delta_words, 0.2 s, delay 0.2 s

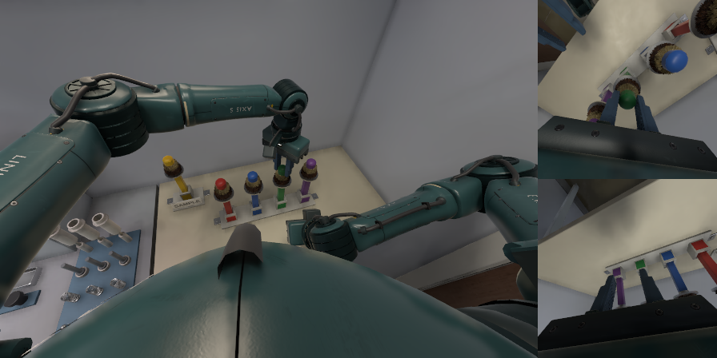R 91 484 236, -5 83 56, -100 0 -9, 41. L 39 417 374, 0 100 0, -76 0 64, 28. Base. Head -6 51. Camera 618, 0 78 63, 100 0 0

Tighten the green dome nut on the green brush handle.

L right 0 ccw 5 open 10 B500500500
